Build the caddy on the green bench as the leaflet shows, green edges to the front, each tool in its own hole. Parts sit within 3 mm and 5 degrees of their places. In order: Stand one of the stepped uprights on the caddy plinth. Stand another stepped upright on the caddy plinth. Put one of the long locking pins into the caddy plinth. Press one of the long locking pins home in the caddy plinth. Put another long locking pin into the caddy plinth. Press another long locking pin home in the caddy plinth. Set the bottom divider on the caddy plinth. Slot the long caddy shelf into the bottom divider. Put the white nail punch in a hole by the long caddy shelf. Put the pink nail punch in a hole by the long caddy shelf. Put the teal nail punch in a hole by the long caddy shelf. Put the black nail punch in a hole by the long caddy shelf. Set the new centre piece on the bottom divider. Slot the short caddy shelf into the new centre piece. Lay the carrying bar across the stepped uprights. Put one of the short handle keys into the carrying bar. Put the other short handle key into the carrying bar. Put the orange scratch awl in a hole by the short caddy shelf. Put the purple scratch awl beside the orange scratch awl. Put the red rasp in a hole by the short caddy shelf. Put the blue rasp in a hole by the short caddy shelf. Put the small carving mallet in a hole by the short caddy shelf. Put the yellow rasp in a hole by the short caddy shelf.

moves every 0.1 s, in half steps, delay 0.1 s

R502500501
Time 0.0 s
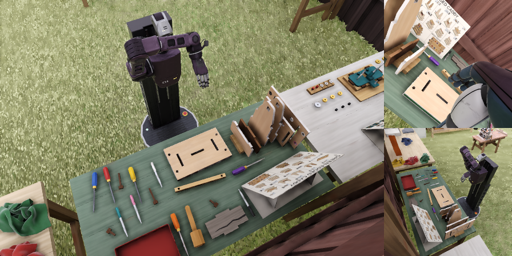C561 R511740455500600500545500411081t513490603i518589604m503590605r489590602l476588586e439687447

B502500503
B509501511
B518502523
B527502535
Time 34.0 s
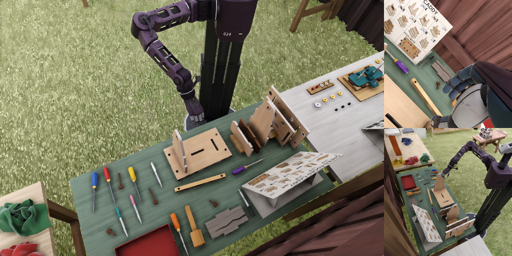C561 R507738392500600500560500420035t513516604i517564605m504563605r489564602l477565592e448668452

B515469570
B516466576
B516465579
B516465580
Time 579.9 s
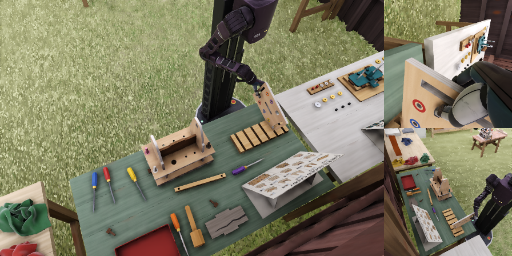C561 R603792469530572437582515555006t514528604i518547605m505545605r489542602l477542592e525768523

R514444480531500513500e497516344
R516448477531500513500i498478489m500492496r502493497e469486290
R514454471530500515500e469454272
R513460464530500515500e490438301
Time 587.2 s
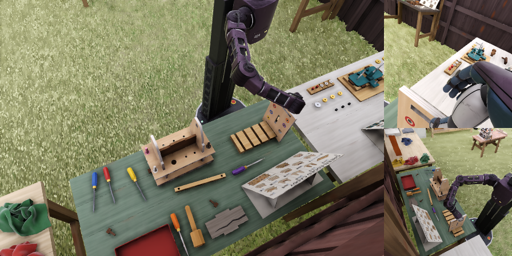C561 R620756432483591537580491559040t513512604i518566605m504565605r490566602l477568592e554699428

hold
hold
hold
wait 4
R490488511496496491500
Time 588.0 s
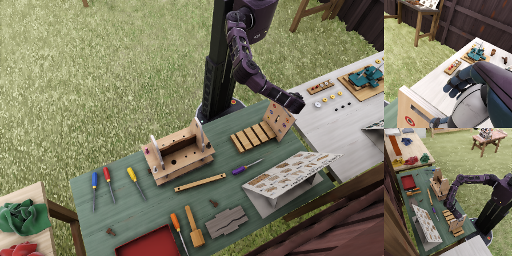C561 R620756432483591537580491559040t513512604i518566605m504565605r490566602l477568592e555698428

R479476519489492481500
R469468527484490474500
R463466533482488469500
R464470536481486466500
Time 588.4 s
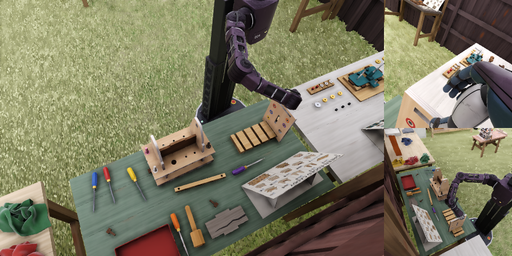C561 R615751436496596527574485565040t513512604i518566605m504565605r490566602l477568592e542695429

R466476537481486466500
R470484538483488467500
R469492540483488467500
R470502541481488466500
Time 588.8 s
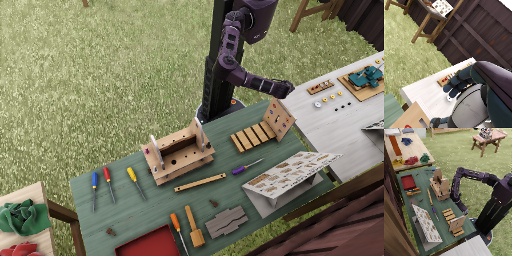C561 R610748442515598516565478573040t513512604i518566605m504565605r490566602l477568592e527695432

R471512544481488466500
R474526547481490466500
R476540548481492466500t500502500i500499500r500499500l500498500
R479560550481492466500t500507500i500496500m500498500
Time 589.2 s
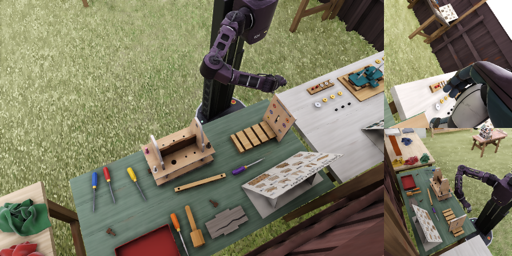C561 R605751450536593505554475581040t513513604i518566605m504565605r490566602l477568592e515700437

R483576552479494465500t500501500i500499500m499500500
R488588550477496466500t500507499i500496499m500497499r500499500
R493590546473502469500t500499500i500501500m500499500
R498586539471506472500i500501500
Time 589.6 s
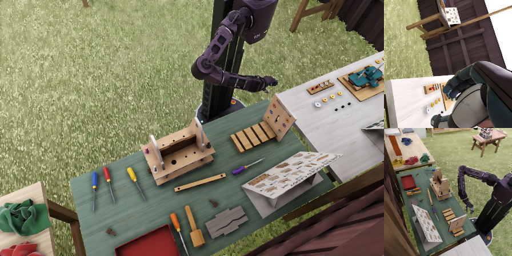C561 R602766459557582493545476586032t513518604i518562605m504563605r490564602l477566592e509709441

R501576530470510474500
R503566521470514479500t500498500
R506560514470518480500
R508552511469518482500
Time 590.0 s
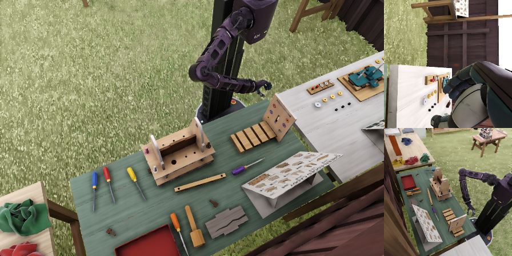C561 R603781464569567473548485586036t513515604i518564605m504563605r490564602l477566592e507721446

R508548506468520484500
R508542502467522486500
R509538500467524486500
R510534498469524487500
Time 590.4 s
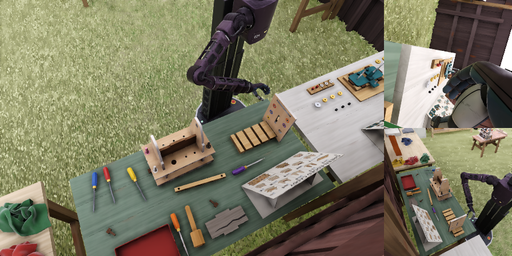C561 R604790463569549447561500579036t513515604i518564605m504563605r490564602l477566592e505734455

R510532498468524488500
R511528496469524491500
R512526495469524491500
R511524492469524491500
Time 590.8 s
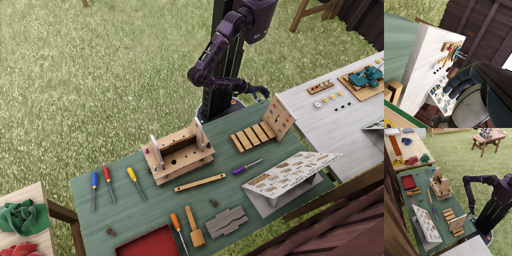C561 R606795462563532429572509569036t513515604i518564605m504563605r490564602l477566592e507745462

R509524491469524491500
R510522489469524491500
R510520489468524493500
R509516491473522496500
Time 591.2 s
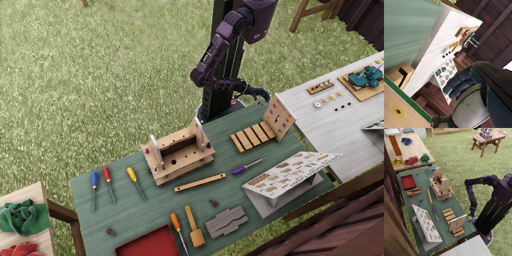C561 R607799459550509414584519550036t513515604i518564605m504563605r490564602l477566592e512754470

R507512495479518496500
hold
R503502499496504500500
hold
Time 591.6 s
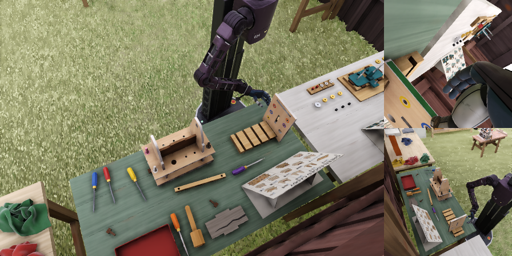C561 R608801458543500410588522542036t513515604i518564605m504563605r490564602l477566592e514758473

hold
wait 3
R504502497
hold
hold
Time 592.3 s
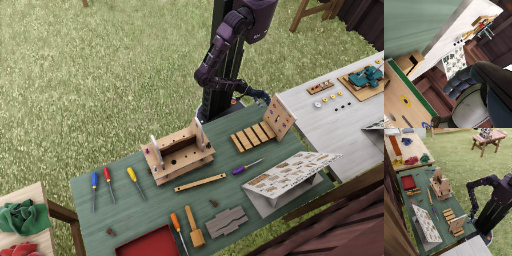C561 R608801457542500409588522541036t513515604i518564605m504563605r490564602l477566592e515758473

hold
R510498480499498497500
R520496461
R527496446e520494470
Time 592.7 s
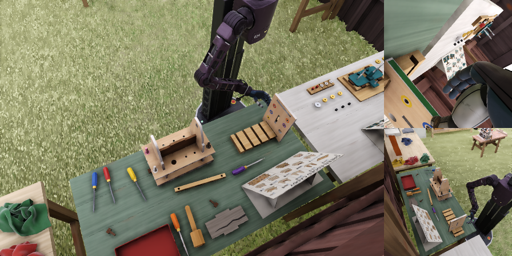C561 R609801455543499410588521542036t513515604i518564605m504563605r490564602l477566592e516758471

R529498443
R530498441
R529498443
R529498447
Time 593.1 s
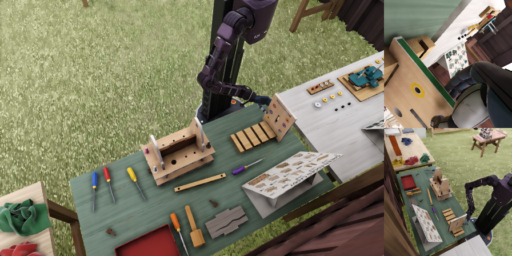C561 R614800443543499410588521542036t513515604i518564605m504563605r490564602l477566592e520757466

R525500454
R517500470
hold
hold
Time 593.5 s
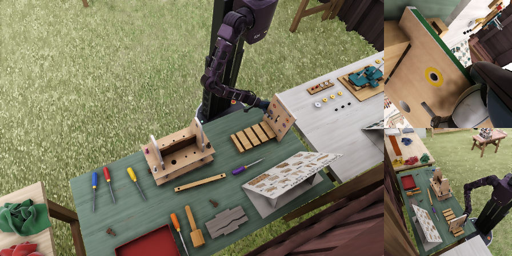C561 R618800435543499410588521542036t513515604i518564605m504563605r490564602l477566592e523757464

hold
Rt500505500i500495500m500495500r500494500l500495500
hold
Ri500495500m500495500r500494500l500495500
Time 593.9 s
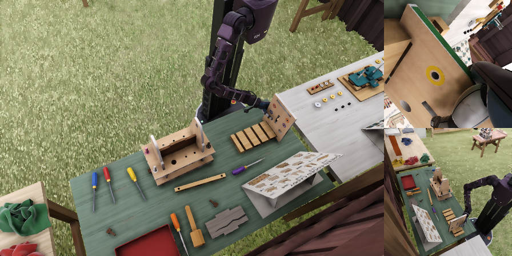C561 R618800435543499410588521542031t513517604i518561605m504561605r490561603l477563592e523757464

Rt500504500i500495500m500495500r500494500l500495500
Ri500495500m500495500r500494500l500495500
Rt500503500i500495500m500495500r500494500l500495500
Rt500504500i500495500m500495500r500494500l500495500
